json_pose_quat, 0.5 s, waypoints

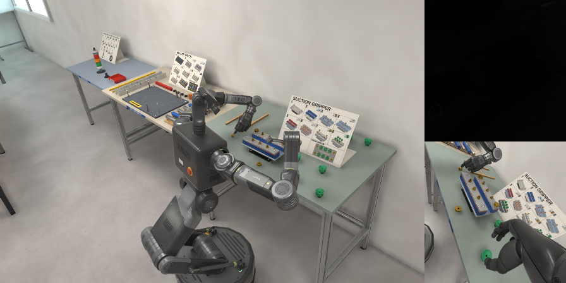R 379 -261 1003, 0 0 -100, 70 71 0, 47, tips 15 16 125, 24 77 126, 6 77 126, -10 40 66, -21 39 59. L 419 272 906, -44 39 -81, 66 75 0, 25, tips 15 -19 125, 15 -74 126, 6 -44 74, -10 -40 66, -21 -39 59. Base. Camera -577 -1288 2066, 39 74 -55, 85 -52 -11
{"right": {"position": [0.379, -0.261, 1.003], "rotation": [0.002, -0.380, -0.925, 0.001], "gripper": 0.047, "thumb": [0.015, 0.016, 0.125], "index": [0.024, 0.077, 0.126], "middle": [0.006, 0.077, 0.126], "ring": [-0.010, 0.040, 0.066], "little": [-0.021, 0.039, 0.059]}, "left": {"position": [0.419, 0.272, 0.906], "rotation": [0.289, -0.336, -0.890, -0.108], "gripper": 0.025, "thumb": [0.015, -0.019, 0.125], "index": [0.015, -0.074, 0.126], "middle": [0.006, -0.044, 0.074], "ring": [-0.010, -0.040, 0.066], "little": [-0.021, -0.039, 0.059]}, "base": [0.000, 0.000, 0.000]}

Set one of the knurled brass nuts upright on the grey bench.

{"right": {"rotation": [0.001, -0.380, -0.925, 0.001], "thumb": [0.015, 0.015, 0.125], "middle": [0.006, 0.078, 0.126]}, "left": {"position": [0.405, 0.283, 0.870], "gripper": 0.024, "thumb": [0.015, -0.020, 0.125], "little": [-0.021, -0.038, 0.059]}}
